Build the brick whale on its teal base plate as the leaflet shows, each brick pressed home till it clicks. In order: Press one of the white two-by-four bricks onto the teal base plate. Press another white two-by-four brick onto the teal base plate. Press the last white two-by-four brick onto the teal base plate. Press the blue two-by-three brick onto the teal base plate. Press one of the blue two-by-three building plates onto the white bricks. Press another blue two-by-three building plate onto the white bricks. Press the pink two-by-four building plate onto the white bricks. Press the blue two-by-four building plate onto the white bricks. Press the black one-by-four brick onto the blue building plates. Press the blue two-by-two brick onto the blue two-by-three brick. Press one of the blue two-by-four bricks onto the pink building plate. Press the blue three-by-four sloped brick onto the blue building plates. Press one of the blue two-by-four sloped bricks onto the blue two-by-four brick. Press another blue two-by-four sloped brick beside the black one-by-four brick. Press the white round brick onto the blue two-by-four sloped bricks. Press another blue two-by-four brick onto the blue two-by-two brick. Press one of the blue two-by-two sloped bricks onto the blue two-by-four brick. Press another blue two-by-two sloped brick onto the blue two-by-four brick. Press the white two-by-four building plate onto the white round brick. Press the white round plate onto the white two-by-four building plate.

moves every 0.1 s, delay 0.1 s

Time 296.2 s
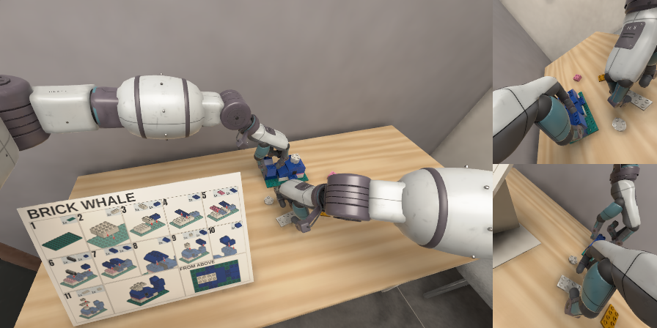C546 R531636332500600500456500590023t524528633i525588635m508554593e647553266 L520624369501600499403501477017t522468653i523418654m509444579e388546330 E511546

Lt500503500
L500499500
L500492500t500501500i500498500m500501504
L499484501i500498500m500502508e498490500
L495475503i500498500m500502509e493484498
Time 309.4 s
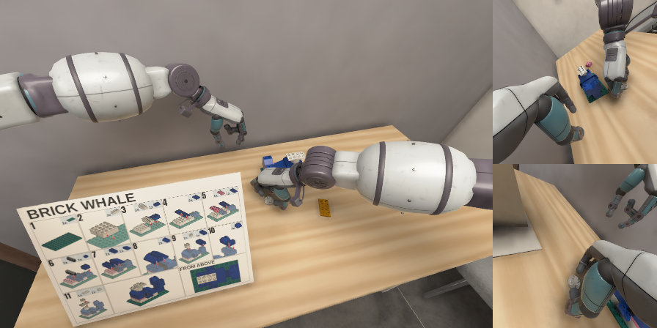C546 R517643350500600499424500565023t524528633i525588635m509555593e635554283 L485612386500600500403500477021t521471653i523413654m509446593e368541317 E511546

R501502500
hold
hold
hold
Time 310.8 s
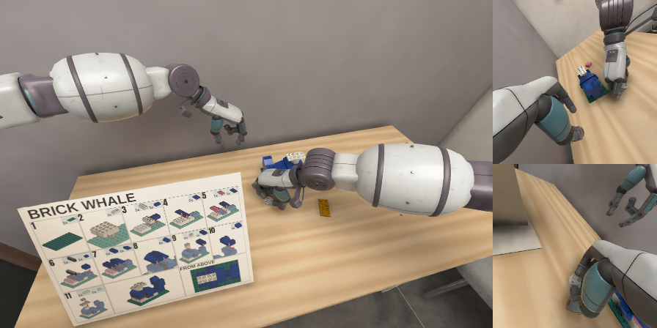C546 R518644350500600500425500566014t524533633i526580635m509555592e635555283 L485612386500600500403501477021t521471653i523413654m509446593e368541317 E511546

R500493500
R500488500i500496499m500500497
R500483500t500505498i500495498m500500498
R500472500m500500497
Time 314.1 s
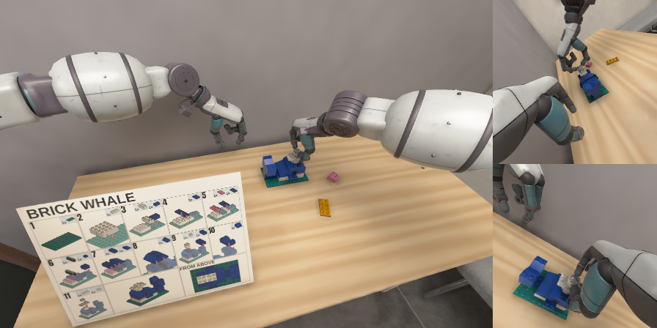C546 R543617381497600501480498598013t524534634i527579636m509556579e638542281 L485611386500600500403501477021t521471653i523413654m509446593e368541317 E511546

R499505500
R500503500
R500502500
hold
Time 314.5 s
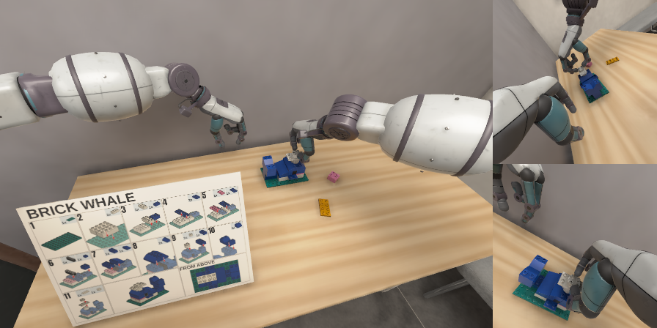C546 R543618381496600502480498598013t524534634i527579636m509556579e638544281 L485611386500600500403501477021t521471653i523413654m509446593e368541317 E511546

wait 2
R500506500t502514494i502486493
R500511500
R500513500
R500513500t501515494
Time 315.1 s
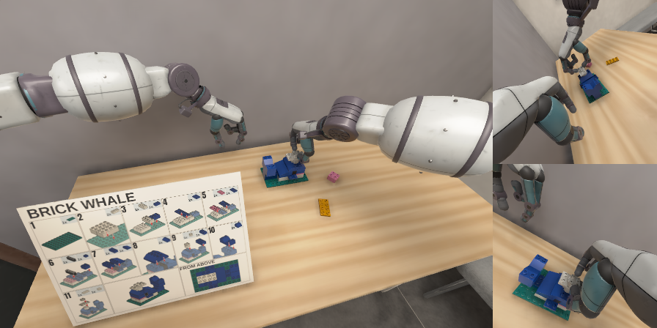C546 R543619381496600502480497598013t524534634i526579636m509556579e638545281 L485611386500600501403501477021t521471653i523413654m509446593e368541317 E511546

R500514500
hold
R500511500
R500508500e499499501
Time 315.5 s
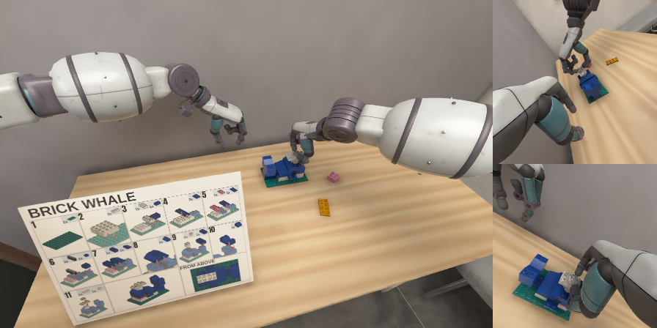C546 R543620382495600503480497598013t524535633i526579635m509556579e638545281 L485611386500600501403501477021t521471653i523413654m509446593e368541318 E511546

hold
R500508500
hold
hold
R500504500t502516494i503484493
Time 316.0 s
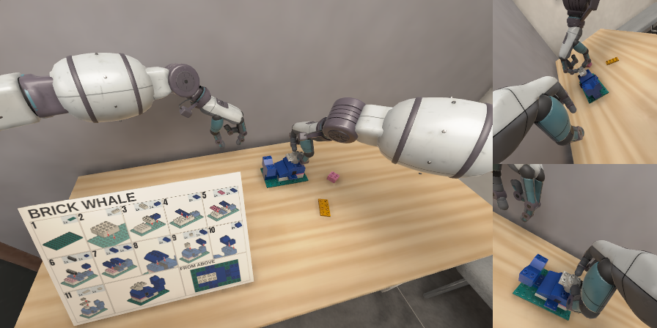C546 R543620382495600502480497598013t524535633i526579635m509556579e638545281 L485612386500600501403501477021t521471653i523413654m509446593e368541318 E511546

R500501500t501513495i502487494
R500500500t500504498i500495498
Rt500499500i500501500
hold
Rt500498500i500502500
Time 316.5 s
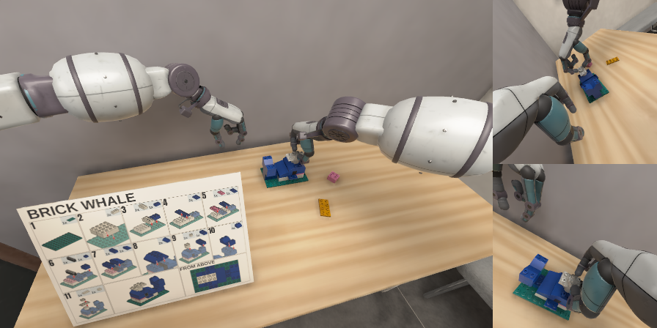C546 R543620381496600502480498598013t524534634i526579635m509556579e638544281 L485612386500600500403501477021t521471653i523413654m509446593e368541317 E511546

hold
Rt500497500i499505500m500499503
Rt500496500i499506500m500499507
Rt500498500m500500507
Rm500500508
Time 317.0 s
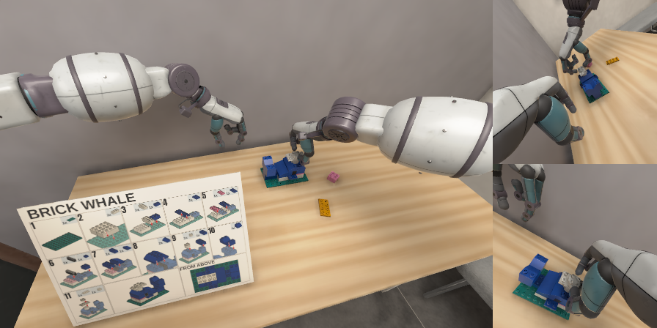C546 R543620381496600502480498598018t524531634i526583636m509555581e638544281 L485612386500600500403501477021t521471653i523413654m509446593e368541317 E511546

R500499500m500500507
R500492500m500499505
R501482500
R504468498m500500501e505482496
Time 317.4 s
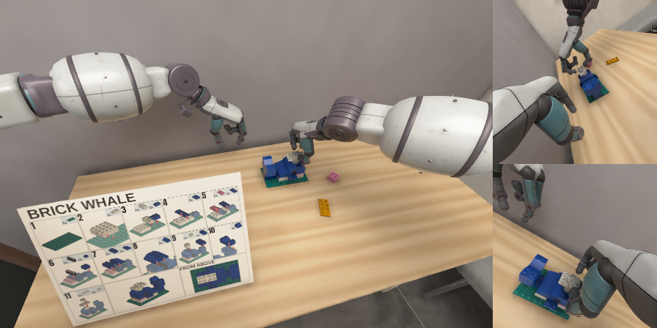C546 R543618381496600502480498598020t524530634i525586636m509555592e638544281 L485612386500600500403500477021t521471653i523413654m509446593e368541317 E511546

R509458494e509476491
R520454486499500499500m500500501e516476481
R531458480499500498500e521477472
R536472477499500498500e522484468
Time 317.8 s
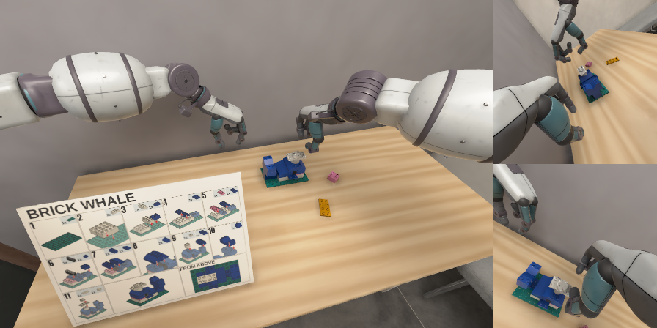C546 R547602378496600502480498598020t524530634i525587636m509554593e642535276 L485611386501600500403501477021t521471653i523413654m509446593e368541317 E511546

R535485477498500498500e520491469
R530495481e517496472
R523499486499500499500
R515500491
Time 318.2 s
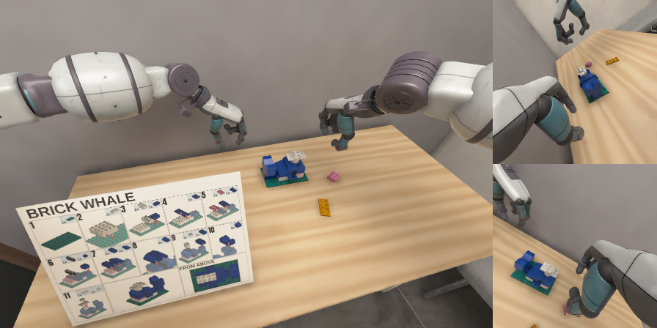C546 R562593369499600501480499598020t524530634i525587636m509554593e651530263 L485611386500600500403500477021t521471653i523413654m509446593e368541317 E511546

R509501494499500499500
R504500497
hold
hold
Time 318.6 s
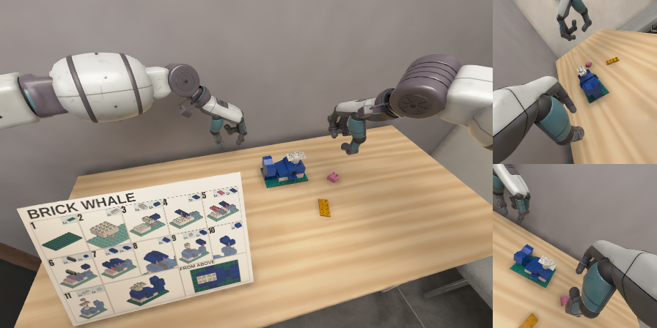C546 R566594366500600500480500598020t524530634i525587636m509554593e654531258 L485612386500600500403501477021t521471653i523413654m509446593e368541317 E511546

hold
hold
hold
hold
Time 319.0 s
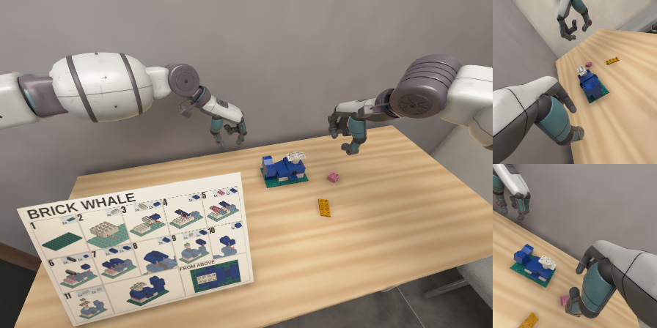C546 R566594366500600500480500598020t524530634i525587636m509554593e654531258 L485612386500600500403500477021t521471653i523413654m509446593e368541317 E511546

hold
hold
hold
hold
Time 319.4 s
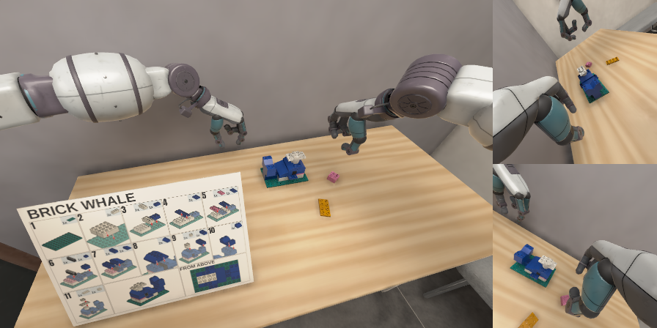C546 R566594366500600500480500598020t524530634i525587636m509554593e654531258 L485612386500600500403500477021t521471653i523413654m509446593e368541317 E511546

done
